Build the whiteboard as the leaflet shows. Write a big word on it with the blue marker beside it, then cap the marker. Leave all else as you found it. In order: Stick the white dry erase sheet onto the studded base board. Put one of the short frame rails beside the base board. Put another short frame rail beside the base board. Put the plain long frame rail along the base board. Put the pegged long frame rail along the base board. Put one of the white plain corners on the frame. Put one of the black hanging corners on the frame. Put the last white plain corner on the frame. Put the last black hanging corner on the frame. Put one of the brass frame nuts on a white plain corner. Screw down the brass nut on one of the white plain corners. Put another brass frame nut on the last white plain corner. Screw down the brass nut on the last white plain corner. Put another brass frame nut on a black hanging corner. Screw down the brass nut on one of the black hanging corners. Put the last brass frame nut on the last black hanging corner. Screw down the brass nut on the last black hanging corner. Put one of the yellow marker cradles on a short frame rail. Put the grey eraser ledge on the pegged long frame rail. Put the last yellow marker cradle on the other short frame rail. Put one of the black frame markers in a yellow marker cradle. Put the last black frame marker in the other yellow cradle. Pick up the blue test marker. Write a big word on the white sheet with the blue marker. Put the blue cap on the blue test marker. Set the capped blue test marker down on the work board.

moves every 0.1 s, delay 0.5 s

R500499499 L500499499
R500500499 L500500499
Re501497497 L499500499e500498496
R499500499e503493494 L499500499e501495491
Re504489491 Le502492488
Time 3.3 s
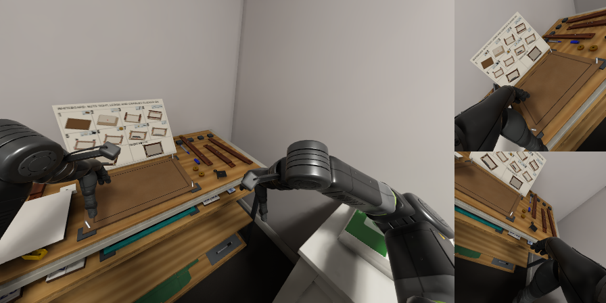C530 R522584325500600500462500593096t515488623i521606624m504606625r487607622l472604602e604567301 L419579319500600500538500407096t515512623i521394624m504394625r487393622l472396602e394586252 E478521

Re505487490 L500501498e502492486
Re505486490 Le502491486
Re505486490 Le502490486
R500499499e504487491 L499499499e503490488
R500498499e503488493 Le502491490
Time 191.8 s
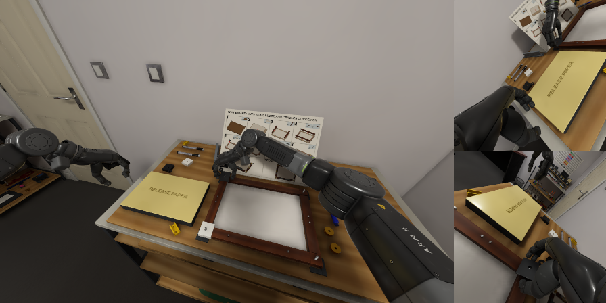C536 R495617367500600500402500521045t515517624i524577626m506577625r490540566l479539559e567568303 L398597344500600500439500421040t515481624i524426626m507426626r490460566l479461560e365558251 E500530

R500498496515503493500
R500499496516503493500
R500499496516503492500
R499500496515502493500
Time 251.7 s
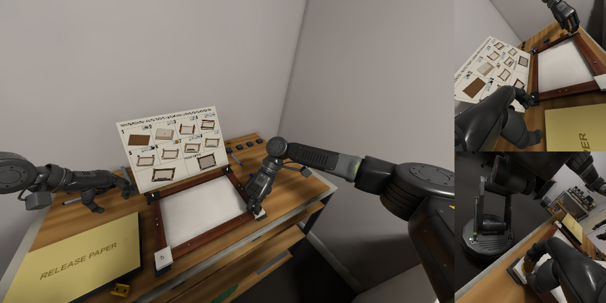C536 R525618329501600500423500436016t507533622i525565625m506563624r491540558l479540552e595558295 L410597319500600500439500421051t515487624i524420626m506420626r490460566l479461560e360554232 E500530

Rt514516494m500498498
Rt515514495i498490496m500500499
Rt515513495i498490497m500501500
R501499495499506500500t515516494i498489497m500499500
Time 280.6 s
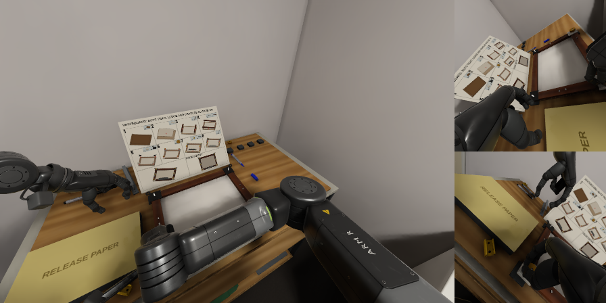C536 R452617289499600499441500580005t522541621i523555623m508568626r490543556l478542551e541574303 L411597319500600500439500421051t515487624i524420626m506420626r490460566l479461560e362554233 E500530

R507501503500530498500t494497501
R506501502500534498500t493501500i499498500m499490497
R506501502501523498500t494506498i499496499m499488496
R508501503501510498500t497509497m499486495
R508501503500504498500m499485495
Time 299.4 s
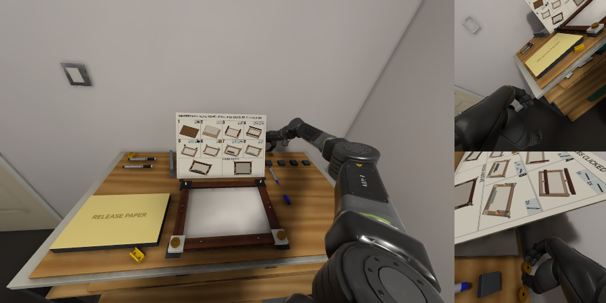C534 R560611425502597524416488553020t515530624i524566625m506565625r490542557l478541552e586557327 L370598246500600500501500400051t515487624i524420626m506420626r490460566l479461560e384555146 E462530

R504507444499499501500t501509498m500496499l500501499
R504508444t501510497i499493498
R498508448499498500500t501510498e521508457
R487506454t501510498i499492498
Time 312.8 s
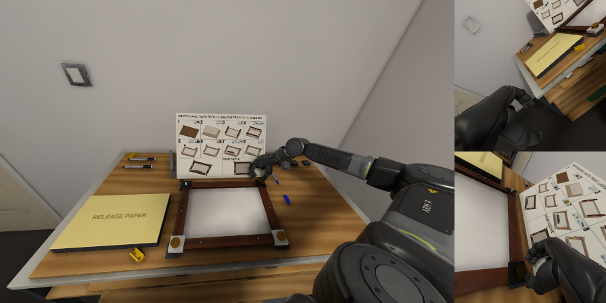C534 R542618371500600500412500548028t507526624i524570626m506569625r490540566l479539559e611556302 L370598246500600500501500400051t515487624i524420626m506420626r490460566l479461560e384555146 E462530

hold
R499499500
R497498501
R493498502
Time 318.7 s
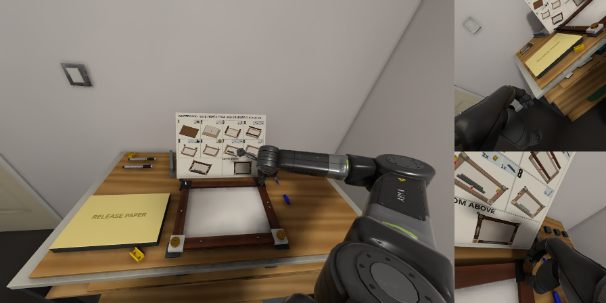C534 R543619369500600500562500578014t508533622i525564625m506560623r490542556l478541551e597557319 L370598246500600500501500400051t515487624i524420626m506420626r490460566l479461560e384555146 E462530

Rt511514496m500498499
Rt511512497i498491497m500499500
Rt511510497i498492497
R497499503499506501500t512509498i498493498m501500500
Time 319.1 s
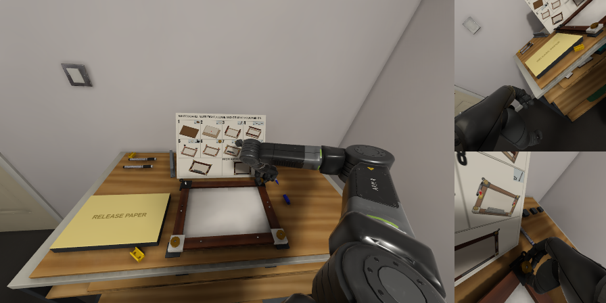C534 R543618369500600501589499545012t507534622i525565625m505559623r490543556l478542551e590557325 L370598246500600500501500400051t515487624i524420626m506420626r490460566l479461560e384555146 E462530

R497499503499523501500t512508498
R497498503500534501500t512511498i498492498
R496499504500527500500t512512497i498492498m500498499
R497499504500513500500t513512497m499497499
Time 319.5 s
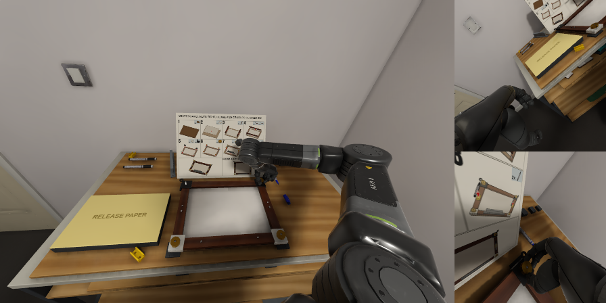C534 R543618369501600501590499543013t506534622i525565625m505559623r490543556l478542551e590557325 L370597246500600500501500400051t515487624i524420626m506420626r490460566l479461560e384555146 E462530

Rt514509498
Rt515508499
Rt515507499i499494498m500498499
Rt516506499m500499499
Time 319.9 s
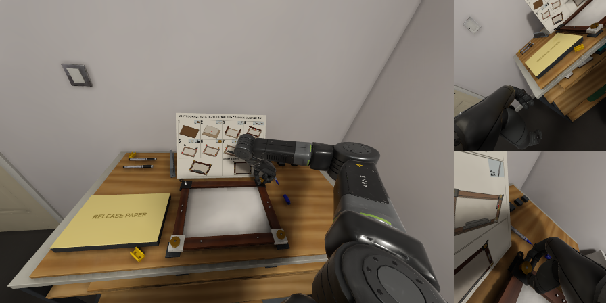C534 R543618369501600500599499510011t505536622i524564625m506560623r490543556l478542551e584558329 L370598246500600500501500400051t515487624i524420626m506420626r490460566l479461560e384555147 E462530

Rt512506499i499495499
Rt506502500i500498499m500499500
Rt499500500i499500500m500500501
Rt500499500i500501500m500501500
Rt501498500i500502500m500502500
R498499502t503497500i500502500m500502499
Rt503496501i500504500m500503500
Rt509490502i500506500m500507501r500500503l500499501
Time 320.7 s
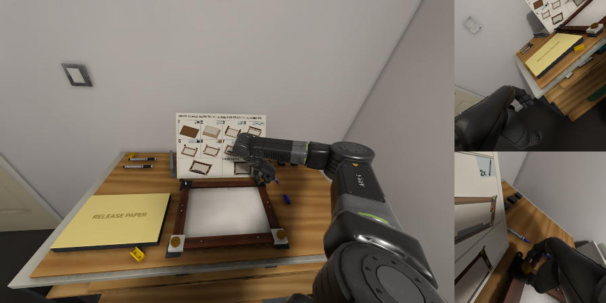C534 R543618369501600500600499507011t504535622i524564625m505560623r490543556l478542551e583558330 L370598246500600500501500400051t515487624i524420626m506420626r490460566l479461560e384555147 E462530

Rt512489502i500504500m501509501r500499504l501498505
Rt511492502m501508501r500498507l500499504
Rt505498501m501502501r500499504l500499503
R500496499r500501503l500500502
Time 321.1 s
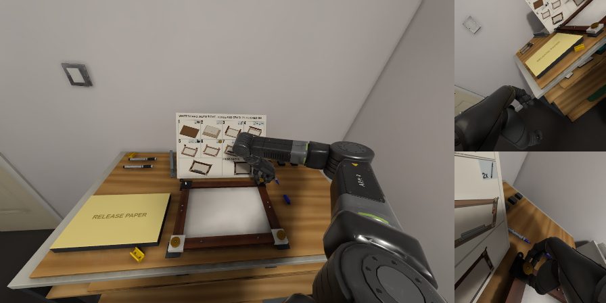C534 R543618369501600501600499506017t502532621i523566625m505563623r490543556l478542551e583558329 L370598246500600500501500400051t515487624i524420626m506420626r490460566l479461560e384555146 E462530

R500491500r500500502
R502485502500498500500r500500502l501500502e502491499
R504480505499494500500t500499500i500502500m500501500e505487497
R507481509499489500500t500497500i500504500m500503500r500500502l500500502e508489495
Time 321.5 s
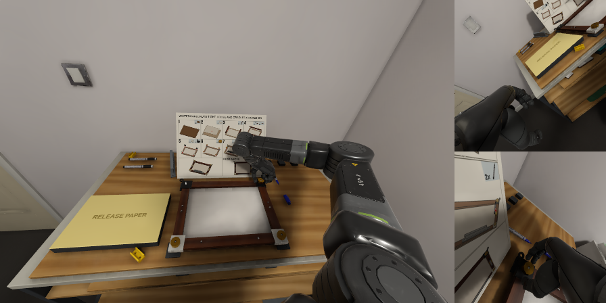C534 R542618370500600500600499507035t514521624i523571625m506572625r490541561l478540555e583558329 L370598246500600500501500400051t515487624i524420626m506420626r490460566l479461560e384555146 E462530

R511486513498484500500
R513493516498482499500r500499501
R513496517499481499500m500501500
R513499516499481499500l501499501
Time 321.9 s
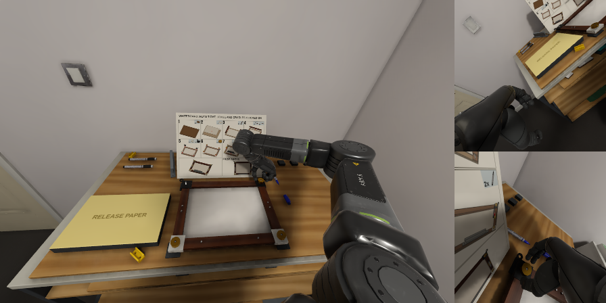C534 R543615370501600500600499508033t515523624i523571625m506571625r490541564l478540557e583556329 L370598246500600500501500400051t515487624i524420626m506420626r490460566l479461560e384555146 E462530

R513499516499480499500
R513499517499480499500
R513499517499480499500
R513499516499481499500
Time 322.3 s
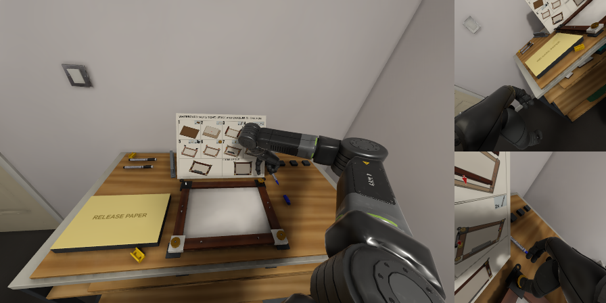C534 R546609375501600498596500528039t515520624i523574625m506574625r490541566l478540559e587554327 L370598246500600500501500400051t515487624i524420626m506420626r490460566l479461560e384555146 E462530

R513499516499481498500
R512499516500480498500
R511500517500480499500
R510499517500480499500
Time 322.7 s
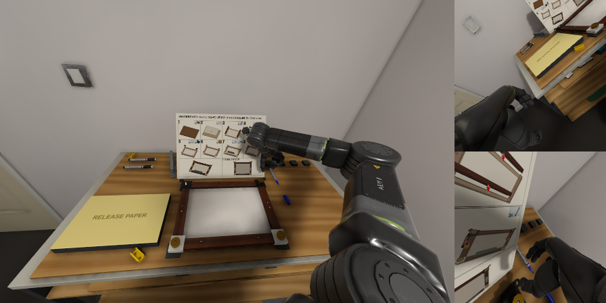C534 R553609383504600496582499557040t515520624i523575625m506574625r490540566l479539560e593554322 L370598246500600500501500400051t515487624i524420626m506420626r490460566l479461560e384555146 E462530

R509499518500481498500
R507499519500481498500
R506499519500481498500
R505499519500480498500
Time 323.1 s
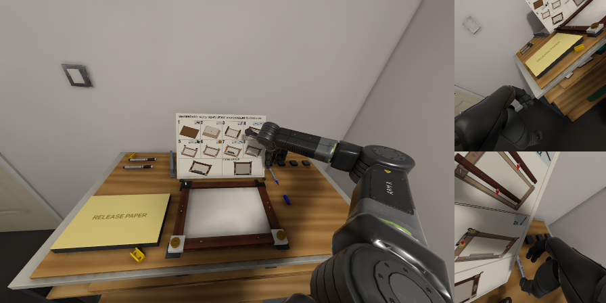C534 R558609390507600496563499578040t515520624i523575625m506574625r490540566l479539560e598555319 L370598246500600500501500400051t515487624i524420626m506420626r490460566l479461560e384555146 E462530

R505499520500480499500
R505499520500480499500
R505499519501481498500
R505499519501481498500
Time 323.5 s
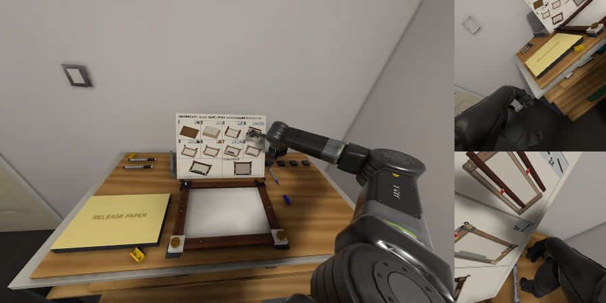C534 R561609397510599497542498591040t515520624i523575625m506574625r490540566l479539560e599555317 L370598246500600500501500400051t515487624i524420626m506420626r490460566l479461560e384555146 E462530

R505499519501481498500
R506499520501480498500
R506499520501480498500
R506499520501480499500
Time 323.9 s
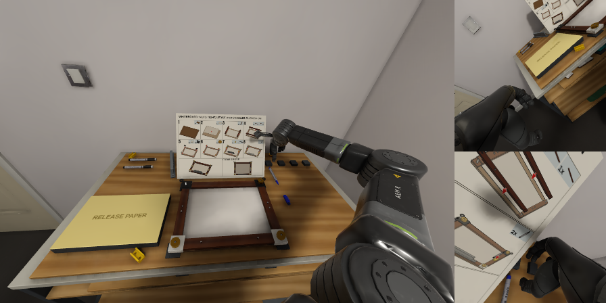C534 R564609406513599500511498599040t515520624i523575625m506574625r490540566l479539560e599556317 L370598246500600500501500400051t515487624i524420626m506420626r490460566l479461560e384555146 E462530

R505499519501480499500
R506499519502480498500e488498511
R505500519502481498500e484498512
R505504518502481498500
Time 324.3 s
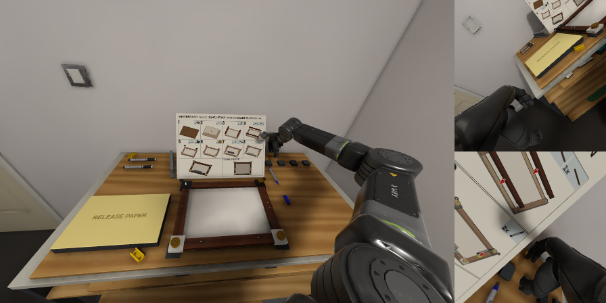C534 R566609414515599504487498599040t515520624i523575625m506574625r490540566l479539560e598556318 L370598246500600500501500400051t515487624i524420626m506420626r490460566l479461560e384555146 E462530

R505510516501482498500
R504513513501486499500
R502513509501491500500
R501510504501495500500
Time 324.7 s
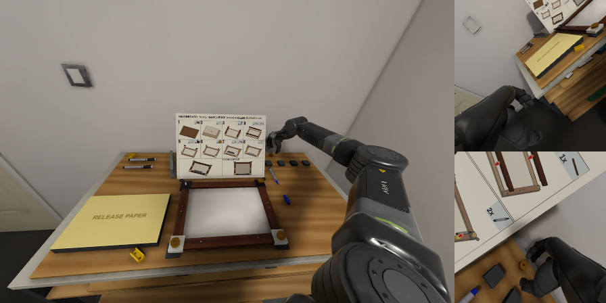C534 R569609423515598511456497590040t515520624i523575625m506574625r490540566l479539560e591555323 L370598246500600500501500400051t515487624i524420626m506420626r490460566l479461560e384555146 E462530

R501506500
R500502499
hold
hold
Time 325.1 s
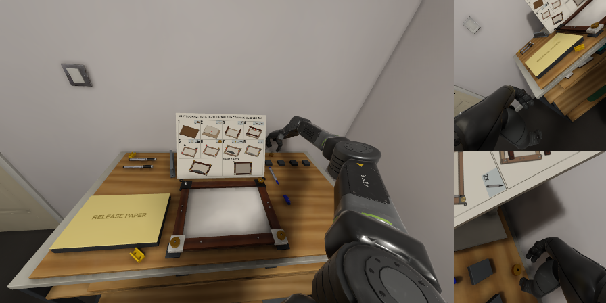C534 R571613430514598515438497579040t515520624i523575625m506574625r490540566l479539560e584557328 L370598246500600500501500400051t515487624i524420626m506420626r490460566l479461560e384555146 E462530

hold
hold
hold
R500498498
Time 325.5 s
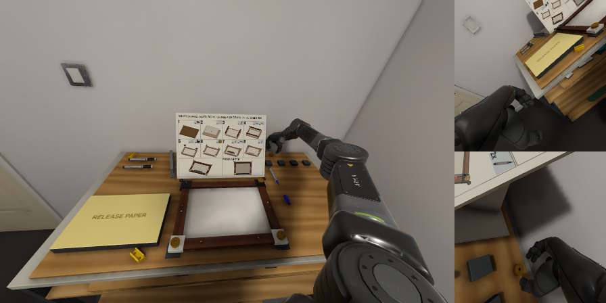C534 R571617431513598516435496576040t515520624i523575625m506574625r490540566l479539560e581560330 L370598246500600500501500400051t515487624i524420626m506420626r490460566l479461560e384555146 E462530

hold
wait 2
R500501499
R500505499500501499500
R500510499
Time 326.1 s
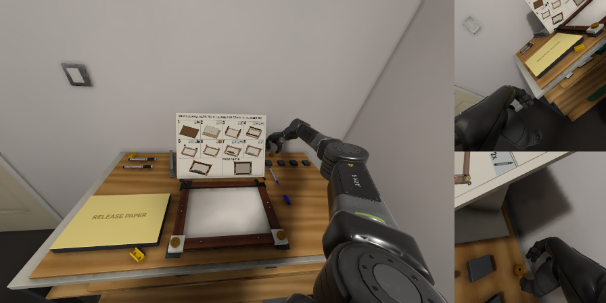C534 R571616430513598516435496576040t515520624i523575625m506574625r490540566l479539560e581560330 L370598246500600500501500400051t515487624i524420626m506420626r490460566l479461560e384555146 E462530

R500513499
R501513499500501500500
R500511499
R500507499
R500503499
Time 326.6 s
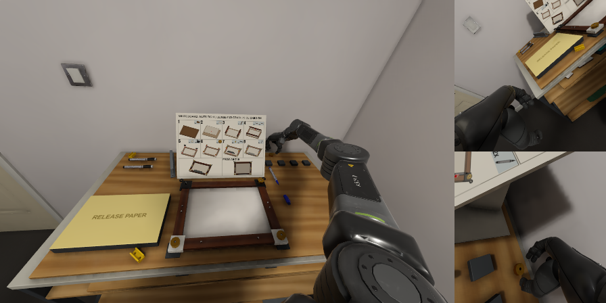C534 R571618430514598516436497576040t515520624i523575625m506574625r490540566l479539560e581560330 L370598246500600500501500400051t515487624i524420626m506420626r490460566l479461560e384555146 E462530

R500500500
hold
R500499499
Rt500503500i500498500m500497500
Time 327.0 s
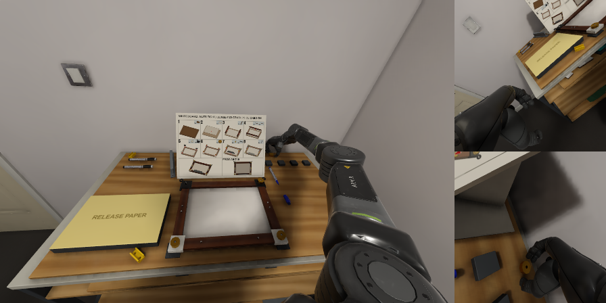C534 R571624430514598516436497577040t515520624i523575625m506574625r490540566l479539560e581563330 L370598246500600500501500400051t515487624i524420626m506420626r490460566l479461560e384555146 E462530

Rt500508500i500492500m500492500
Rt500511500i500489500m500489500
Rt500501500i501500500m500499500
Rt501505499i500498500m500497499r500500499l500501499
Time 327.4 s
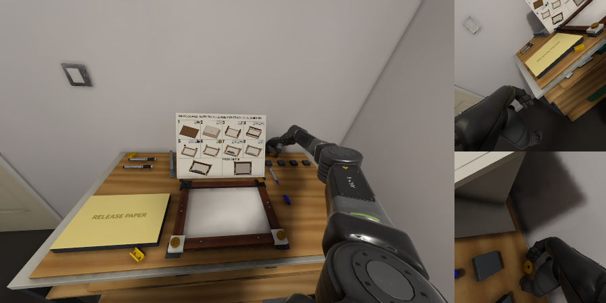C534 R571624430514598516436497577040t515520624i523575625m506574625r490540566l479539560e580563330 L370598246500600500501500400051t515487624i524420626m506420626r490460566l479461560e384555146 E462530

Rt501509498i499497499m500496498r500500497l500500497
Rt501512497i499493499m500493498l501500497
Rr500500497l501500497
Rr500500497l501501497
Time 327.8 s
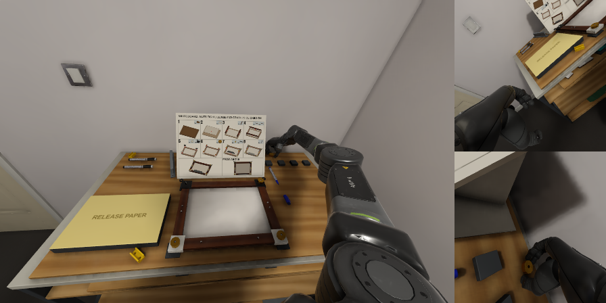C534 R571624430514598516436497577024t515528624i524567625m507566626r490540566l479539560e580563330 L370598246500600500501500400051t515487624i524420626m506420626r490460566l479461560e384555146 E462530

hold
Rr500500497l500500498
Rr500500497l500500498
R499497499
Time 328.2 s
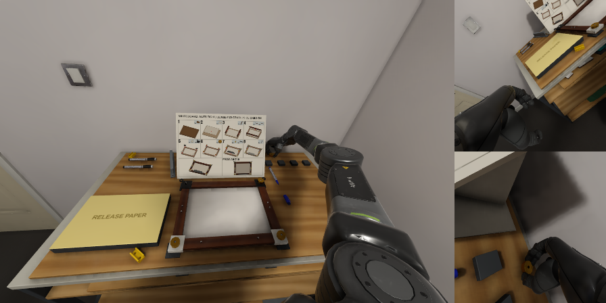C534 R571624430514598516436497577021t515530624i523567625m507566625r490540563l479539557e580563330 L370598246500600500501500400051t515487624i524420626m506420626r490460566l479461560e384555146 E462530

R499493499
R500485498500499500500m499494498r500501498l500501498
R500477496
R499469491500497500500
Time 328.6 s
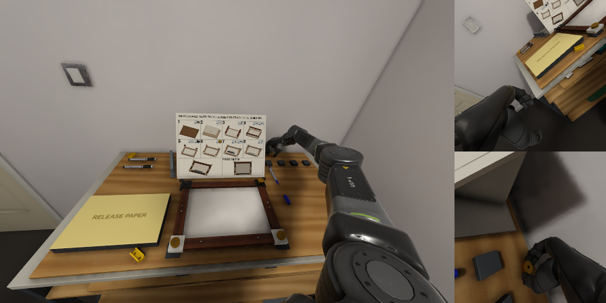C534 R571624430514598516436497577021t515530624i524566625m507566625r490540560l479540554e580563330 L370598246500600500501500400051t515487624i524420626m506420626r490460566l479461560e384555146 E462530

R499462483500495500500r499501499l500501499
R500457476500493500500
R500453471500492500500
R500453469499491500500t500509498r500502499
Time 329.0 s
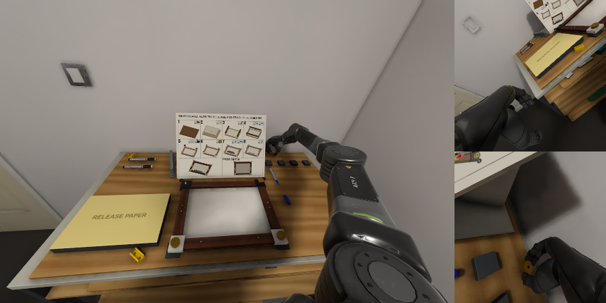C534 R571619430514598516436497576021t515530624i524566625m506565625r490541557l479541551e583560329 L370598246500600500501500400051t515487624i524420626m506420626r490460566l479461560e384555146 E462530

R499453468499490500500
R498453468499490501500
R496455468499490501500
R490462469499490500500
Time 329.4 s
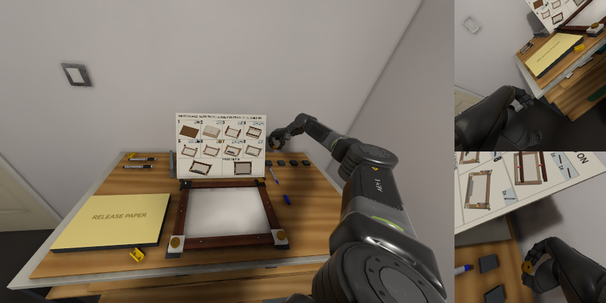C534 R571603421513598517429497570021t515530624i523566625m506565625r490541556l478542551e594555321 L370598246500600500501500400051t515487624i524420626m506420626r490460566l479461560e384555146 E462530

R480474472500489500500
R468489476499490500500
R458503478499490500500
R452512480499490500500
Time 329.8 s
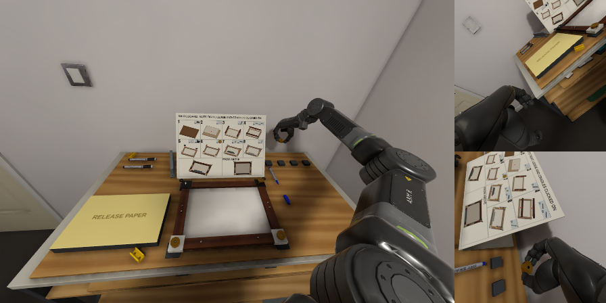C534 R571584408510598519420497560021t515530624i523566625m506565625r490543555l478542550e602554314 L370598246500600500501500400051t515487624i524420626m506420626r490460566l479461560e384555146 E462530

R450515481499490501500
R449515482499490501500
R449515482500490501500
R450515481500491500500
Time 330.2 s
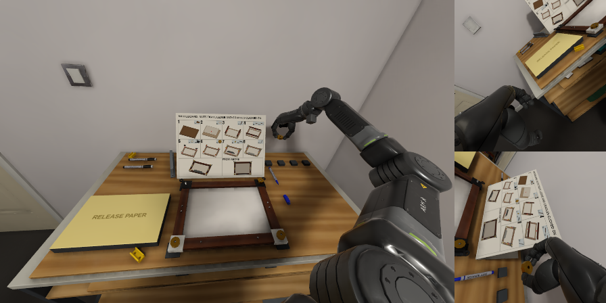C534 R559579398508598520412497548021t515530624i523566625m506565625r490543555l478542550e604554311 L370598246500600500501500400051t515487624i524420626m506420626r490460566l479461560e384555146 E462530

R450516481500490500500
R450516481500490501500e487496513 Le500501500
R450515481500491501500
R450513482500491501500
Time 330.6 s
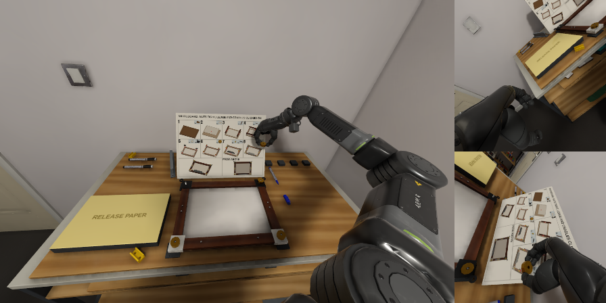C534 R541584391505598520407497537021t515530624i523566625m506565625r490543555l478542550e603554312 L370598246500600500501500400051t515487624i524420626m506420626r490460566l479461560e384555146 E462530

R451516481499490500500t499510498m500495499
R451516481500490500500
R451516482500491500500
R451515482500491501500
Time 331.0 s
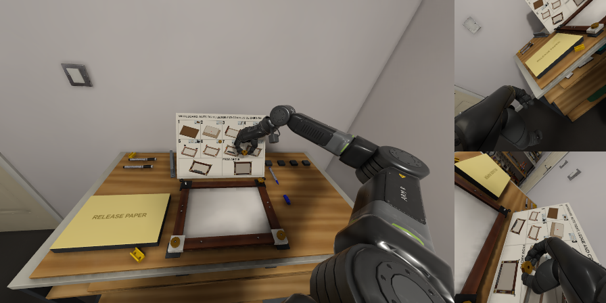C534 R520591383502598520403497523021t515530624i523566625m506565625r490543555l478542550e599554317 L370598246500600500501500400051t515487624i524420626m506420626r490460566l479461560e384555146 E462530

R451515481500490501500e470498518
R451515481500490500500
R451514482500491500500
R454515482500491501500
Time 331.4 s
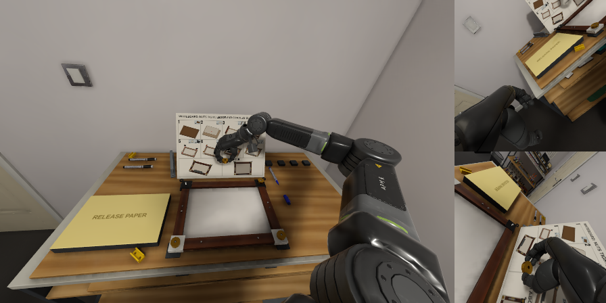C534 R497599375499598520400498508021t514530624i523566625m506566626r490543555l478542550e588553326 L370598246500600500501500400051t515487624i524420626m506420626r490460566l479461560e384555146 E462530

R459514484500492501500
R469512488500494500500
R481510493500496501500e482501505
R491507496
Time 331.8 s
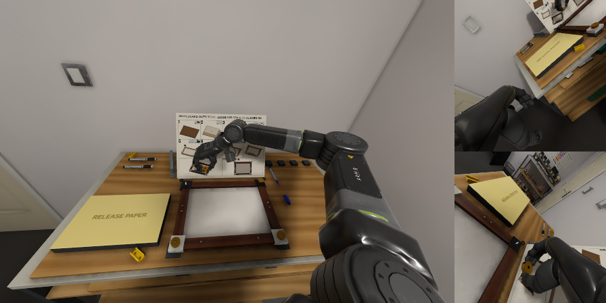C534 R476606367497598519400498494021t514530624i523566625m506566626r490543555l478542550e574553334 L370598246500600500501500400051t515487624i524420626m506420626r490460566l479461560e384555146 E462530

R498504498
R501502499501500500500
Rt501509497m500494497
hold
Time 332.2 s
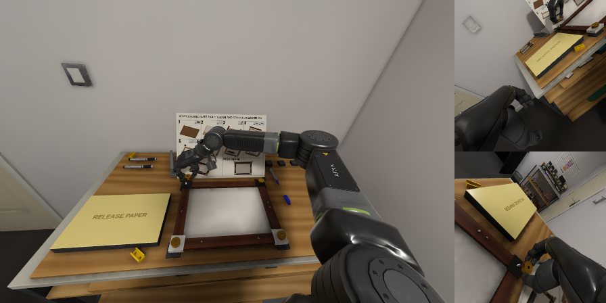C534 R462612362494598518401497485021t514530624i523566625m506566626r490543555l478542550e562555338 L370598246500600500501500400051t515487624i524420626m506420626r490460566l479461560e385555146 E462530

hold
hold
hold
R502499499
